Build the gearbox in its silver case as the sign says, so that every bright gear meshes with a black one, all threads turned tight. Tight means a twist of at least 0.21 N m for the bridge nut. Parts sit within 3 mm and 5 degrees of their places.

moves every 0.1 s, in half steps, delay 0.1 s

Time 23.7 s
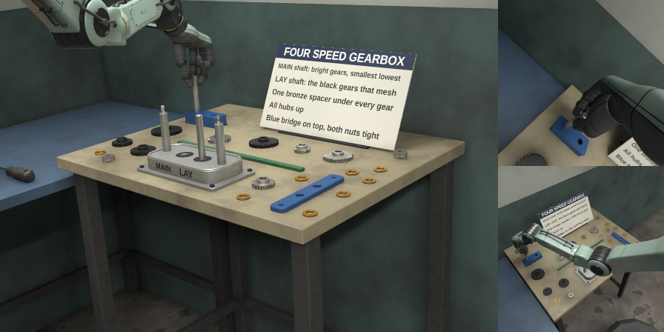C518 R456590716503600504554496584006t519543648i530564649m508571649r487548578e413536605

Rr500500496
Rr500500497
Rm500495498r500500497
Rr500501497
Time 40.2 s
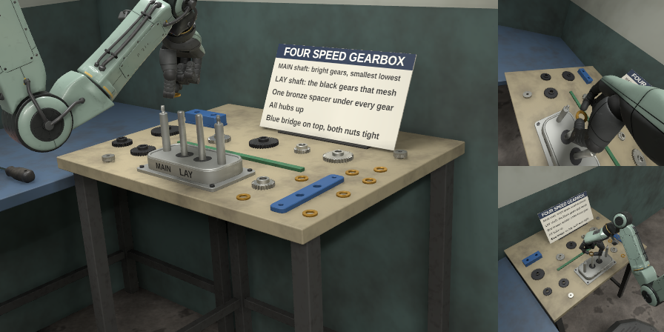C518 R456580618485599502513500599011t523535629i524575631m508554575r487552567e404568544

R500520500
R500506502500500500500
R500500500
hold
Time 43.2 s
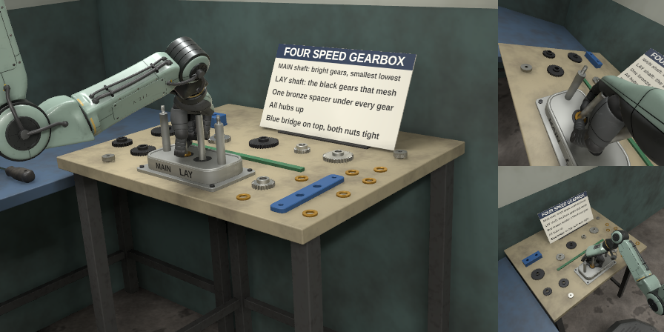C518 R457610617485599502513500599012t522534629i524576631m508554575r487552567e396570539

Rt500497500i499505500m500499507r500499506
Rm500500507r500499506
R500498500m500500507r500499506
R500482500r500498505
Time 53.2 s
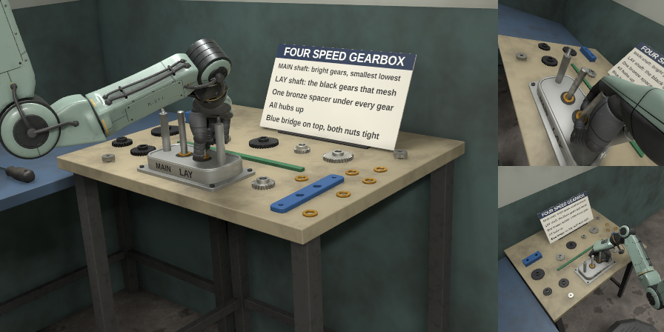C518 R468610607485599502513500599011t523534629i524575631m508553581r487550572e401569539

Rt500498500i500504500m500500501r500500501
Rt500496500i499506500m500500505r500499504
Rt500497500m500500506r500499506
Rt500499500m500500506r500499505
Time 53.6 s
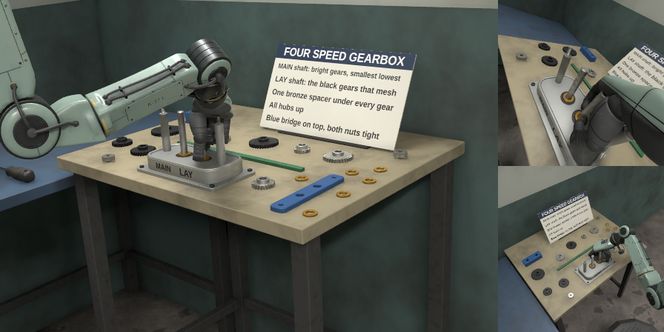C518 R468610607485599502513500599015t523532629i523579631m508553583r487549574e401569539

R500496500r500500503
R500480500r500500502
R500460500m500500501
R500440500
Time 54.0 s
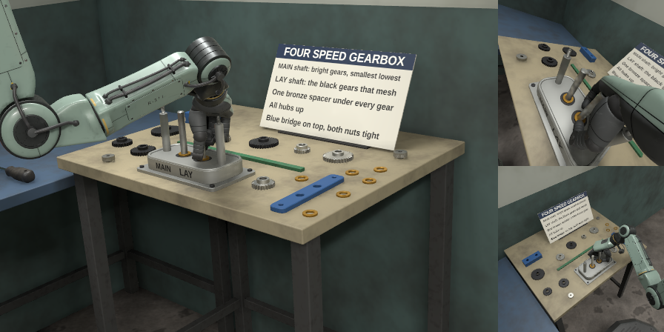C518 R468608607485599502513500599017t522531629i523582631m508553589r487548579e401569539

R500426500
R500420500
R498422504
R492432523
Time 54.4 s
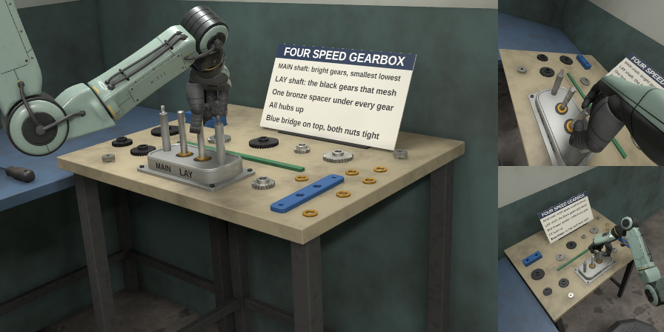C518 R468593607486599502513500599017t522531629i523582631m508553589r487548580e405569541

R483444547500500500500
R473464574500502500500
R466482595
R462490603500502500500
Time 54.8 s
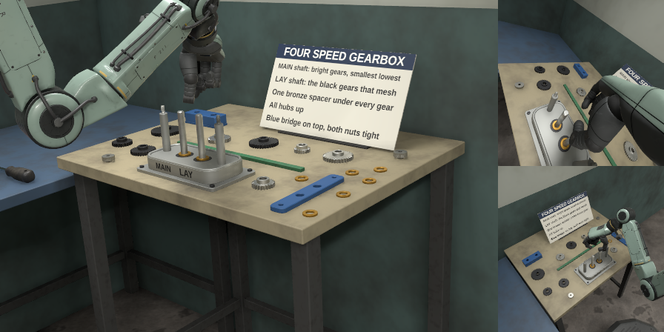C518 R464580617486599502514500599017t522531629i523582631m508553589r487548580e409567546

R462490603500504500500
R462498603502504498500
R462506603502504498500
R462516601
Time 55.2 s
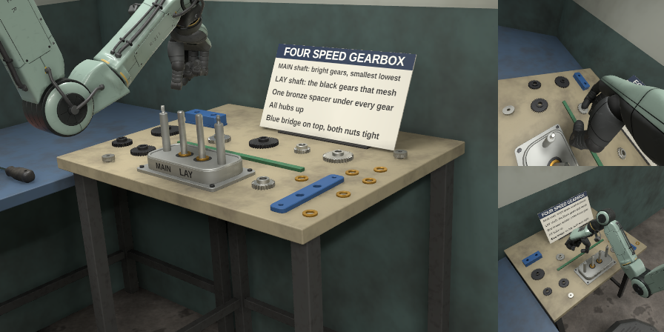C518 R456579640486599501516501599017t522531629i523582631m508553589r487548580e411565556

R464526599502502498500
R466538595502504498500
R467548593
R467556589502504498500
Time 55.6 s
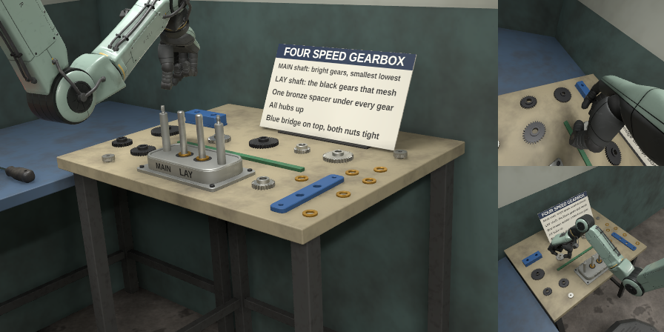C518 R448584662487599501518501598017t522531629i523582631m508553589r487548580e410562566

R469562585
R470562583
R472560580504504498500
R484556563
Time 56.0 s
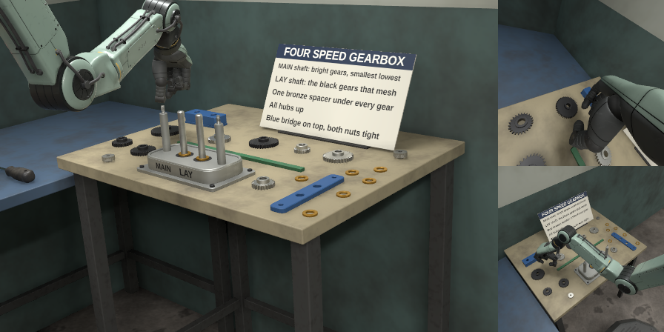C518 R441597681487599501520501598017t522531629i523582631m508553589r487548580e409559575

R496550544
R505542529
R508534517
R507520507
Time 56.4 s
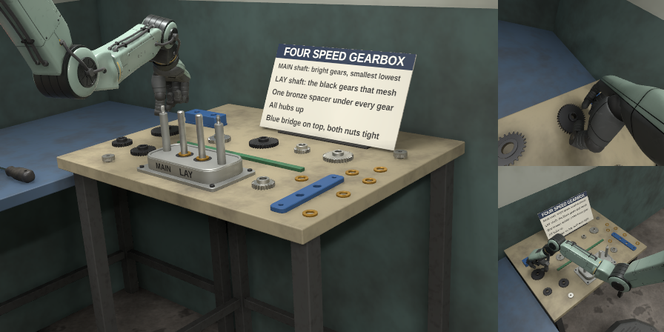C518 R439608693488599502521500598017t522531629i523582631m508553589r487548580e410554583

hold
hold
hold
R495512506
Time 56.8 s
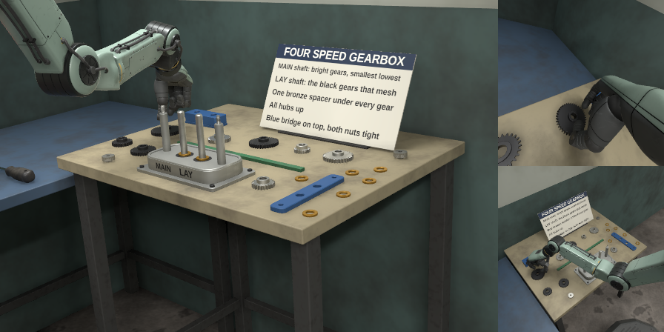C518 R440610693488599503521500598017t522531629i523582631m508553589r487548580e410555583

R489524513
R487532513
R489534509
R496528504
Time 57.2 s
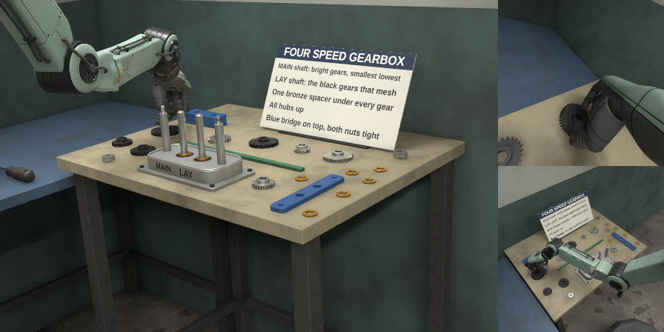C518 R438614695488599503521500598017t522531629i523582631m508553589r487548580e409554584

R500518500
hold
R500506498
hold
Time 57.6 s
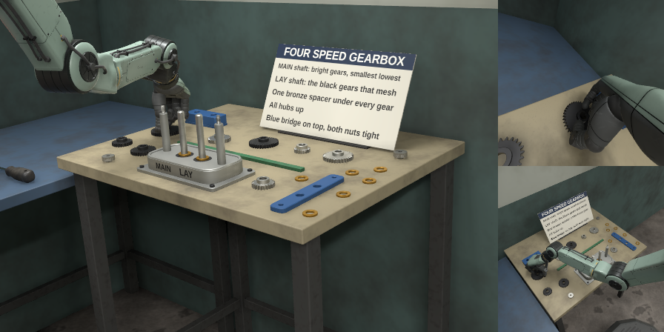C518 R437618696488599503521499598017t523531629i523582630m508553589r487548580e409553585

Rt499500500
Rt499501500i500498500
Rt500505500i501495500
Rt500508500i501492500
Rt500506500i500496500
Rt500503498i500498498m500500498r500500499
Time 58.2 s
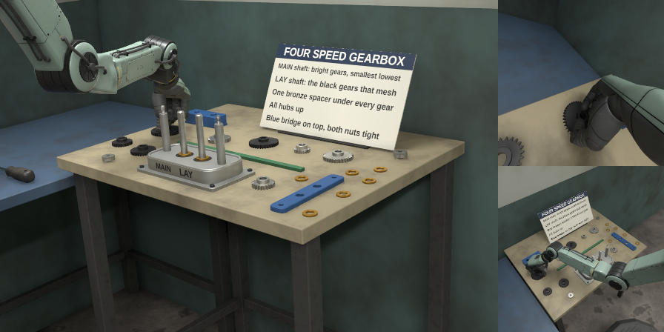C518 R437618696488599503521499598010t522536629i523576631m508553589r487548580e409553585

Rt501508496i501493495m500500496r500500496
Rt501512494i502488493
Ri502489495m500500496r500500496
Rt502514495i503486494m500500496r500500497
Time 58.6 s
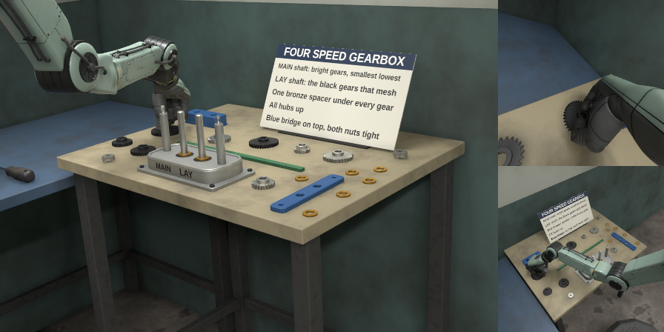C518 R437619696488599503521499598009t522537627i524576629m508553585r487548575e409553585

Rm500500496r500500497
Rt501514495i502485494m500500496r500501497
Rm500500496r500501497
R500502500
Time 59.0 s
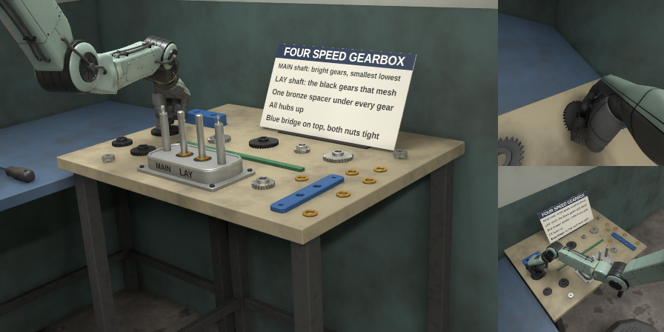C518 R437618696488599503521499598009t523537628i524576630m508553579r487549571e409553585

R500500498m500500497r500501497
R500494498
R500486498m500501498r500501498
R502472496
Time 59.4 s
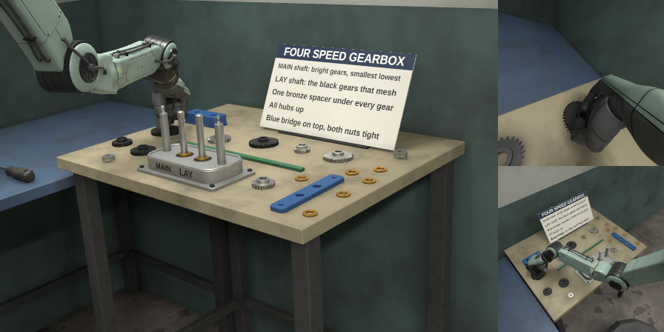C518 R437618696488599503521500598008t523537628i523576631m508553577r487550568e409554585

R505458488t501515493r500501499
R514446461
R523442434498498500500
R528444418498496500500
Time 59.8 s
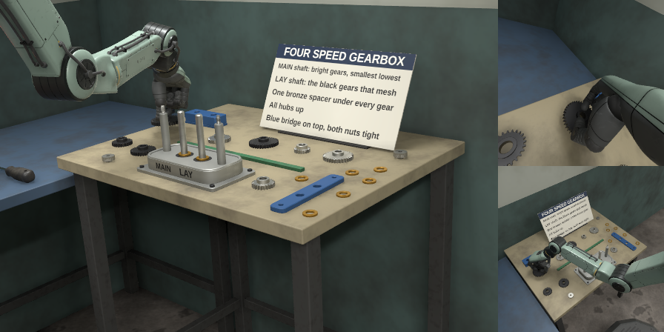C518 R439609690488599503521500598009t523537628i523576631m508554576r487551567e409556581

R531446413500494500500
R531446411
R531446411498496502500
R533446411498496502500
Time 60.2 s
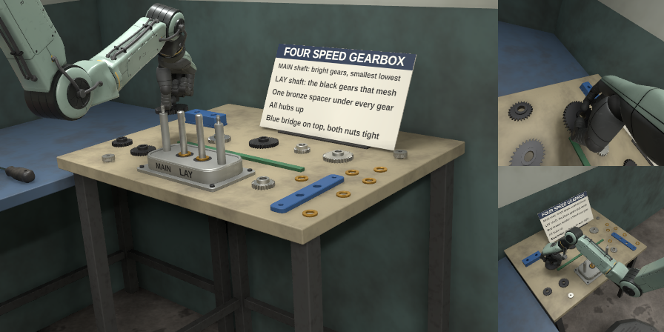C518 R447595668489599503518499598009t523537628i523576631m508554576r487551567e408563566

R533446411498496500500
R531448411498494500500
R531448411
R531448411498496502500
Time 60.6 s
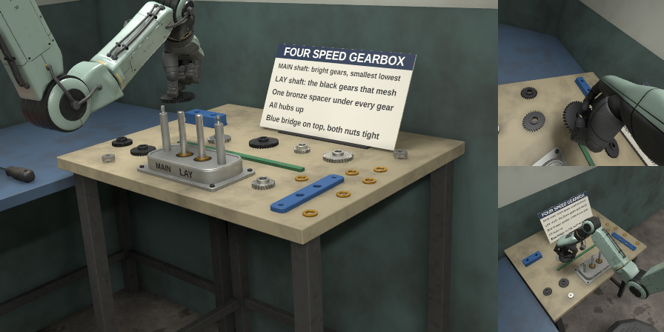C518 R453585651489599503515499599009t523537628i523576631m508554576r487551567e409565559

R533450409498496502500
R534460405496496500500
R534474401496494500500
R536490399
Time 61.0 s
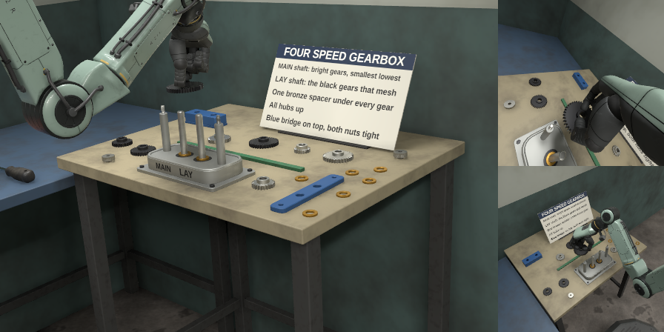C518 R461575627489599502512499599009t523537628i523576631m508554576r487551567e411566551

R536504401498496502500
R529514414498496500500
R523520434498496500500t500514493i503485491
R514526463
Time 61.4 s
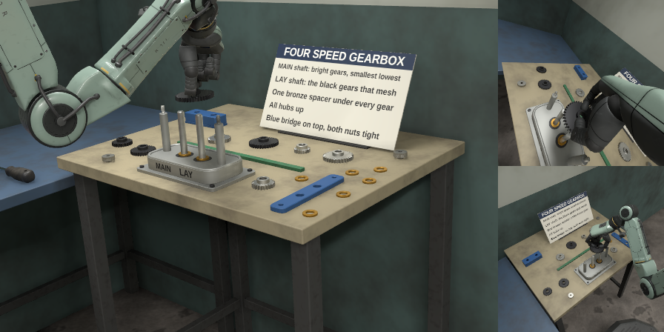C518 R467578609489599502509499600009t523537628i523576631m508554576r487551567e410567544

R505528488
R500518498
hold
R500498500
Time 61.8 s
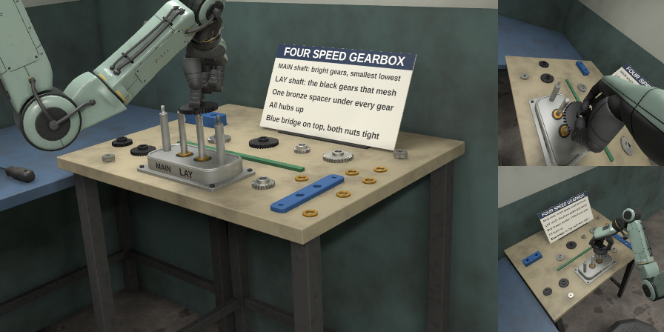C518 R467582607489599501509500600009t522537628i523576631m508554576r487551567e409568543

hold
R500500500
R500506500
R500514498
R500518498
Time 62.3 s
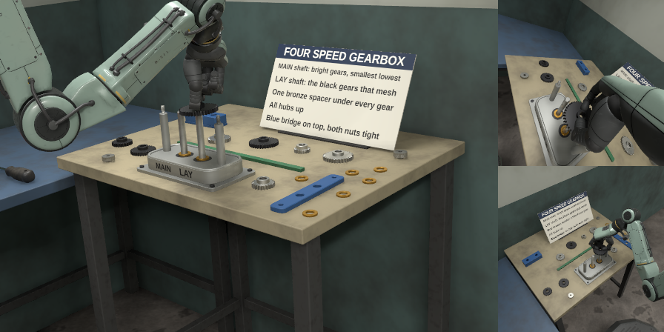C518 R468584607489599501509500600009t522537628i523576631m508554576r487551567e408568543

R500522500
R500532500
R498544500500498500500
R500550500500496500500
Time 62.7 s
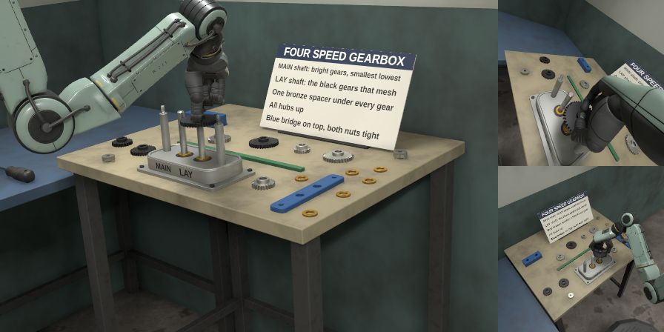C518 R468590607489599501509500600009t522537628i523576631m508554576r487551567e406568542

R500554498
R500556498
R500552500
R500536500
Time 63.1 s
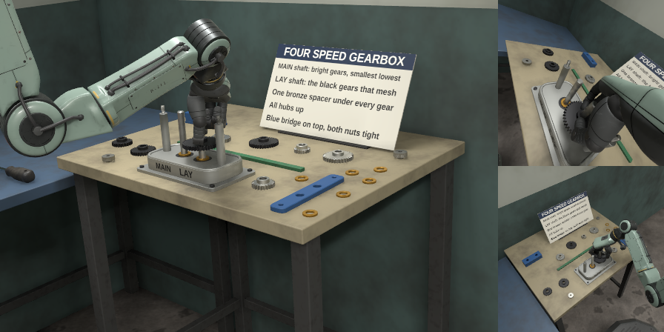C518 R468603607488599500507501600009t522537628i523576631m508554576r487551567e403569540

R500522500
R500510500
hold
hold
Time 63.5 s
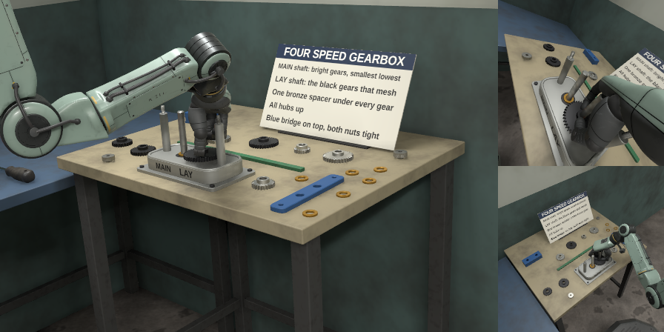C518 R468608607488599501507500600009t522537628i523576631m508554576r487551567e401569540

R500498500
R500500500t500511496i502488494
Rt500504498i501496498
R500500500t500499500i500501500
hold
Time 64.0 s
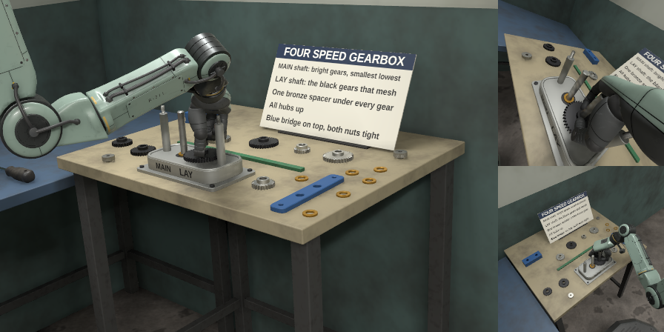C518 R468608607488599501507500600009t522537628i524576631m508554576r487551567e401569540

R500496500t500499500i500501500
R500480500t500499500i500501500
R500462500t500496500i500503500
R500442500t500493502i499507500m500499504r500499503
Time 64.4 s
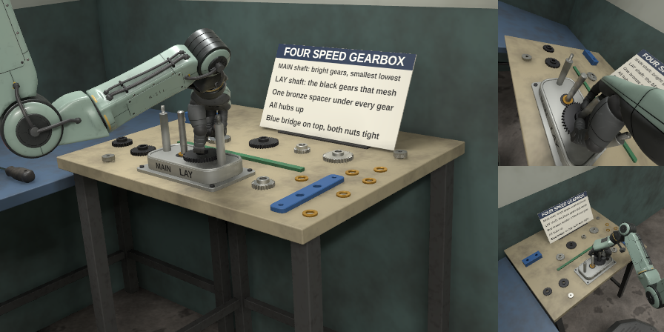C518 R468603607489599501507500600013t522534629i523578631m508554576r487551567e402569540

R500428500t500494501m500499507r500497507
R500422500t500497500m500500507r500497508
R506426503m500500507r500499507
R529436513t500500499m500500506r500500505
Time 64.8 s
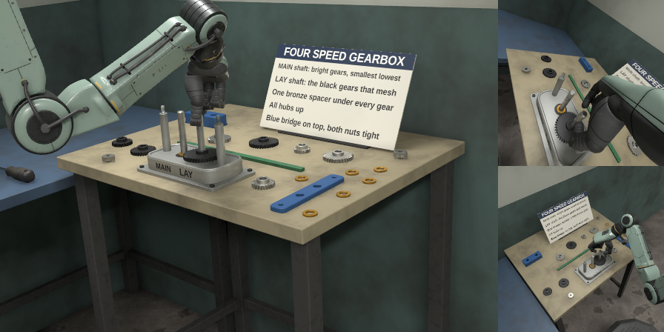C518 R468587607489599501507500600021t522529629i523584631m508553584r487548576e408568543

R554450525500502502500m500499505
R577468536500506502500r500500502
R590482541500506500500
R596494544500506500500
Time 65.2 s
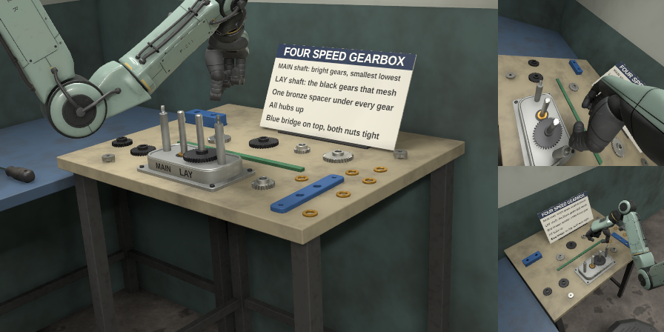C518 R484579614488599501510501599020t522529628i523584631m508552589r487548579e424562550

R596506544500508498500
R592524541502508498500
R587540539502506498500
R579558536500506498500
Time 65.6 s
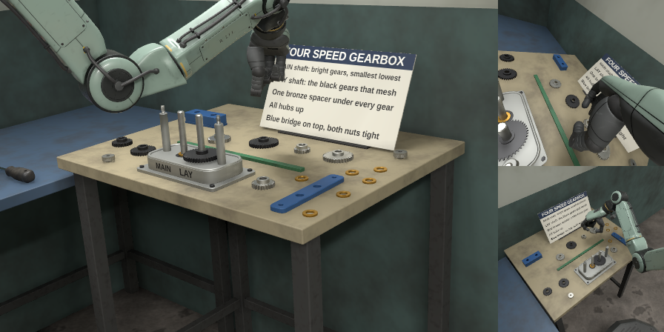C518 R504584623487599501515501599020t522529628i523584631m508552589r487548579e438553557

R569568531500508498500
R562570528502508496500
R554566523502506496500
R546562521500506496500
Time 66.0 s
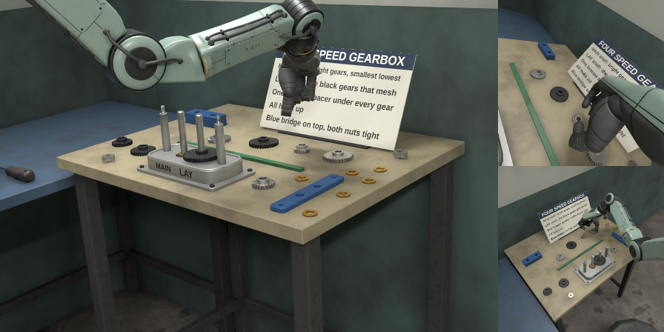C518 R517596629487599502519501598020t522529628i523584631m508552589r487548579e445548560

R536556522
R524548520
R514540518
R507528511
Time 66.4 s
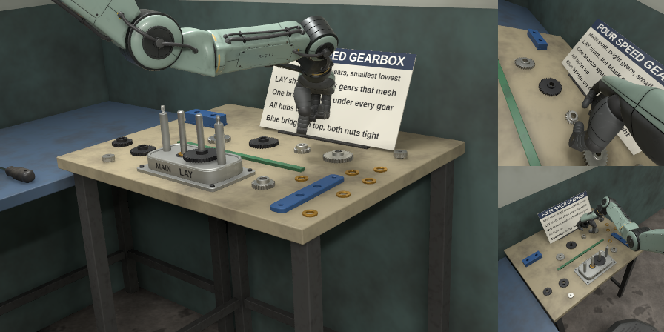C518 R525608634487599502521501598020t522529628i523584631m508552589r487548579e454539565

hold
hold
hold
R491512507
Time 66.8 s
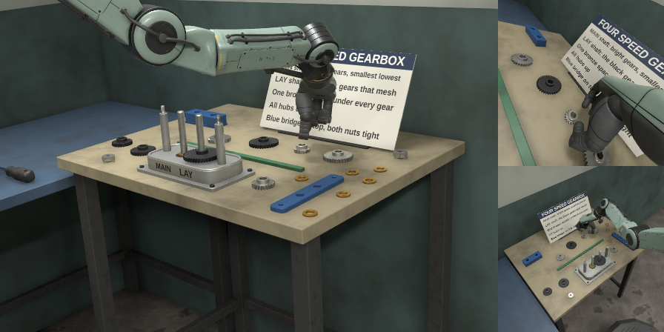C518 R525610635488599502521500598020t522529628i523584631m508552589r487548579e454538565

R486524515
R485534513
R489534509
R493528505
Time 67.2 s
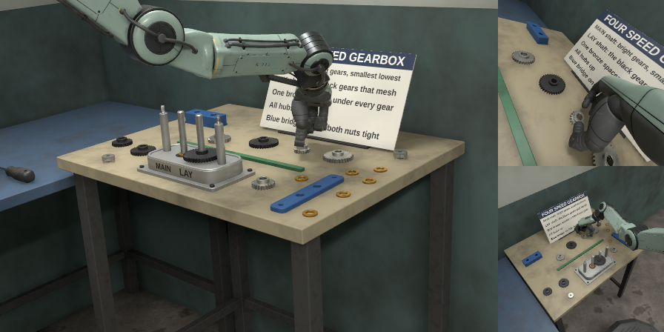C518 R522616637488599502521500598020t522529628i523584631m508552589r487548579e453539566

R498520502
hold
hold
hold
